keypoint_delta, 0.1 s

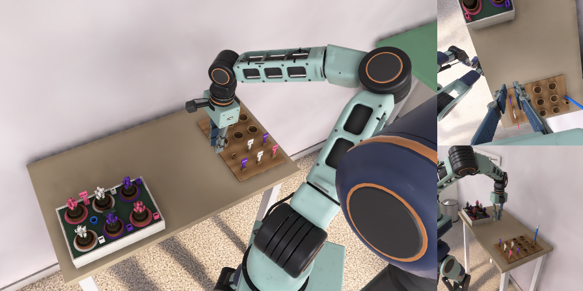R 55 843 705, -1 100 0, -50 -1 87, 20. Base. Camera 1018, 6 77 64, 100 -7 0

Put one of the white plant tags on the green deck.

R548513520504499500503500499 B500500500
